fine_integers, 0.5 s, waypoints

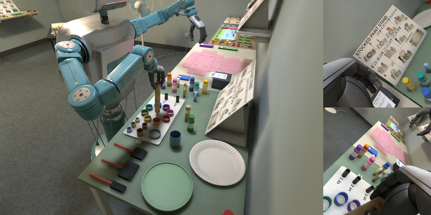R 395 -38 960, 1 0 -100, 12 99 0, 20, tips 15 30 124, 21 63 125, 4 66 125. L 449 384 1072, 0 0 -100, -96 29 0, 43, tips 15 -18 124, 21 -76 126, 4 -77 125. Base. Camera 777 -722 1419, -37 70 -61, 89 45 -1
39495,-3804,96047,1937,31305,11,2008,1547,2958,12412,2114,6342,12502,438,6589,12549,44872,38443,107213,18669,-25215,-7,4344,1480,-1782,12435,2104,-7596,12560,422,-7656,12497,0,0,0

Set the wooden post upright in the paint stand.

39480,-3793,95317,1943,31389,46,535,1623,4016,12116,2110,5761,12395,475,6088,12364,44870,38443,107214,18668,-25215,-6,4347,1483,-1775,12444,2099,-7621,12578,425,-7664,12493,0,0,0
